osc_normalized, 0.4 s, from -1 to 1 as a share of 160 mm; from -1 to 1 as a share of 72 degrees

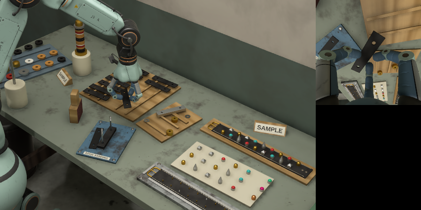R 360 -252 97, 0 0 -100, 75 -66 0, 25, tips 0 -25 134, 15 11 131, -14 11 131. Base. Camera -756 -1235 1133, 65 49 -58, 62 -78 2

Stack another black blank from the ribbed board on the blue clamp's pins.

[-0.454, -0.110, 0.017, 0.001, 0.004, -0.221, 0.86, 0.000, 0.000, 0.000, 0.000, 0.000, 0.000, 0.000, 0.000, 0.000, 0.000, 0.000, 0.000]
